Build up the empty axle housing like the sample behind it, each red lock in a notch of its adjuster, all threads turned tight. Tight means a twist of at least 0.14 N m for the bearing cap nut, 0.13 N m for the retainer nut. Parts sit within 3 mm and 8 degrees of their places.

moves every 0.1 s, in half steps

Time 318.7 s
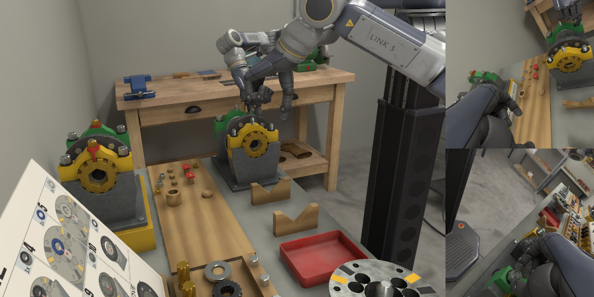C523 R522584531500600500546500411003t512534624i517561625m507544567r490540559l479539553e548541615 L522555425500600500572500431027t515483624i515424625m506457574r490460566l478461560e599540375

R500498500500534500500
R500498500500526500500t509530486m500500497l500501498
R500498500500516500500
R500498500500512500500m500501498r500501499l500501499
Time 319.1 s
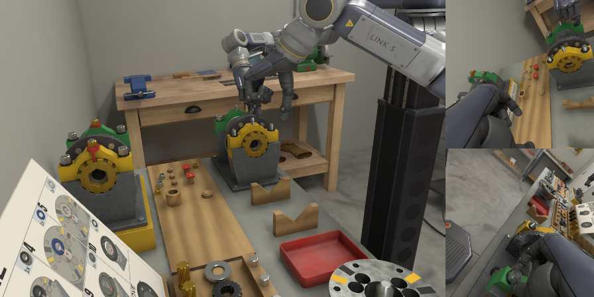C523 R522584531501600500531500405003t512534624i517561625m507544564r490541557l478541551e553542617 L522555425500600500572500431027t515483624i515424625m506457574r490460566l478461560e599540375

R500498500499512502500
R500498500500510503500
R500498500502510501500t510531486r499501499l500501500
R499498502500510500500e506494502
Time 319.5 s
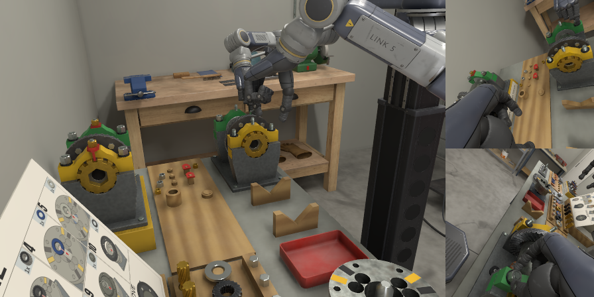C523 R522584530500600500523500403004t512534624i517561625m507545563r490542556l478542551e555542618 L522555425500600500572500431027t515483624i515424625m506457574r490460566l478461560e599540375

R499498502500512500500e509492505
R499498502500512500500
R499498502500510500500
R500498500499510502500t511531486i504470485r500501500
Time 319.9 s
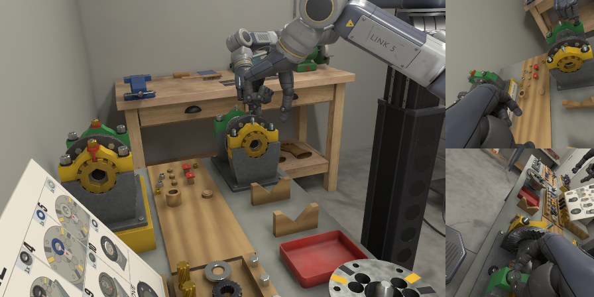C523 R522584530501600500515500401004t512534624i517561625m507545563r489542556l478542551e557541619 L522555425500600500572500431027t515483624i515424625m506457574r490460566l478461560e599540375

R500498500500512503500
R499498502502512501500
R499498502500512500500
R499498502500512500500t512531485
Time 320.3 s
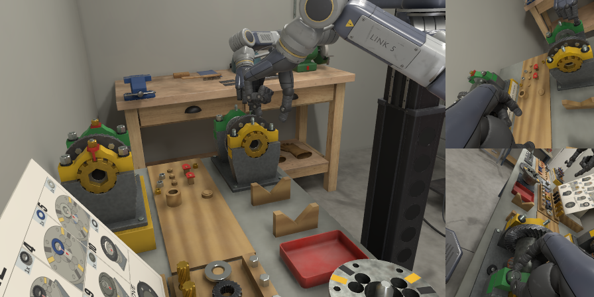C523 R522584530500600500508500400004t512534624i517561625m507545563r490543556l478542551e560541619 L522555425500600500572500431027t515483624i515424625m506457574r490460566l478461560e599540375

R499498502500512500500
R499498502500512500500
R499498502500510503500
R500498500500506503500t513531485
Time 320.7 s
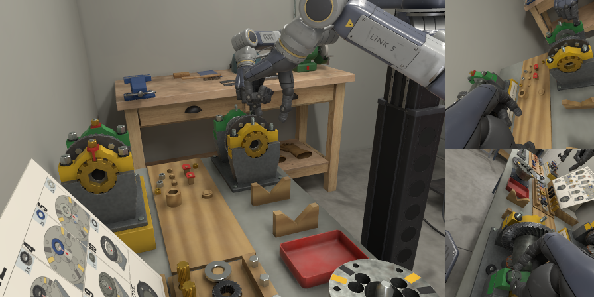C523 R522584530500600500500500400004t512534624i517561625m507545563r490543556l478542551e562541620 L522555425500600500572500431027t515483624i515424625m506457574r490460566l478461560e599540375

hold
R499498502500502500500
Rt514532485
hold
hold
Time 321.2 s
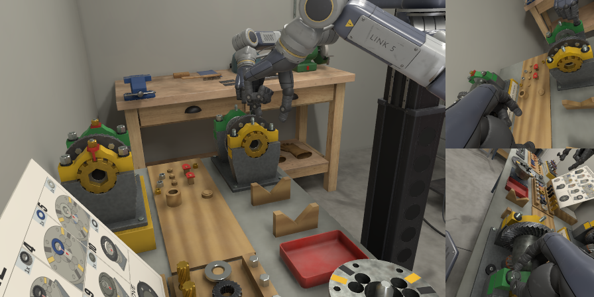C523 R522584530500600500499500400004t513534624i517561625m507545563r490543556l478542551e562541620 L522555425500600500572500431027t515483624i515424625m506457574r490460566l478461560e599540375

Rt508517494i501484494
Rt499500500i500499500
Rt500499500i500501500
Rt500498500i500502500
Rt501497500i500503500
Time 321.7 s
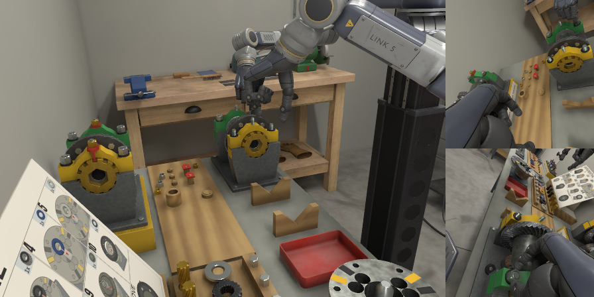C523 R521584530500600500499500400008t512531624i517564626m507545563r490543556l478542551e562541620 L522555425500600500572500431027t515483624i515424625m506457574r490460566l478461560e599540375

Rt501495500i499504500m500499503r500499502l500499501
Rt502496500m500499506r500500504l501498505
Rt502498500i498501499m500500506r500499504l500499503
Ri499499499m500500506r501497504l501499505
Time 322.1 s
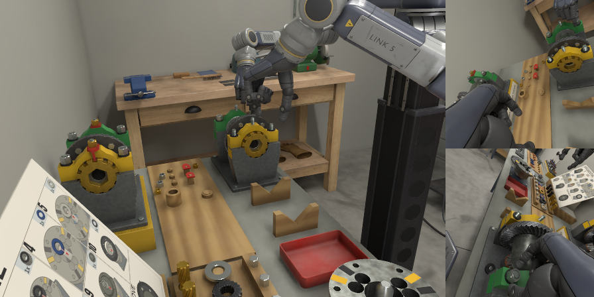C523 R521584531500600500498500400013t514527624i516567626m507544568r490542559l478540554e562541620 L522555425500600500572500431027t515483624i515424625m506457574r490460566l478461560e599540375

Ri499499500m500500502r500498504l501499504
Rm500500502r500499505
Rm499500502
Rl500500501
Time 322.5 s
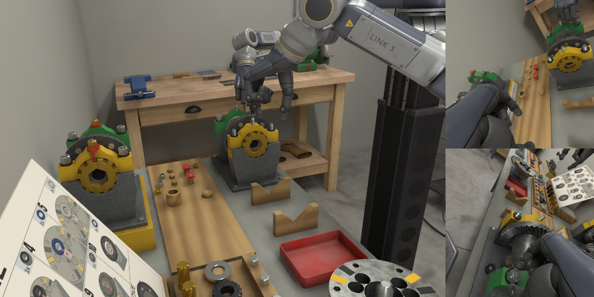C523 R521584531500600500498500400013t514527624i515567626m506544572r490540566l479539559e562541620 L522555425500600500572500431027t515483624i515424625m506457574r490460566l478461560e600540375

Rm500500502
hold
R504498501
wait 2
R503500500
hold
R503496500t501498500i500502500
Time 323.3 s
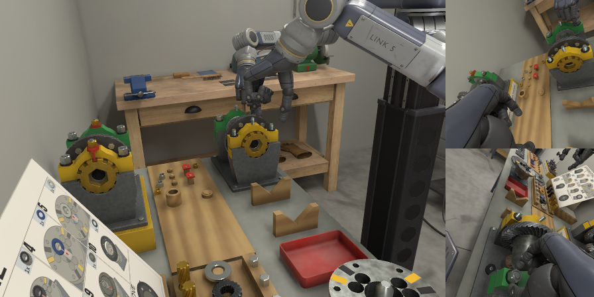C523 R522584531500600500498500400013t514527624i515567626m506544574r490540566l478539559e562541620 L522555425500600500572500431027t515483624i515424625m506457574r490460566l478461560e600540375

R503478500e493484502
R500460500t500498500e487472503
R487446494
R470442486
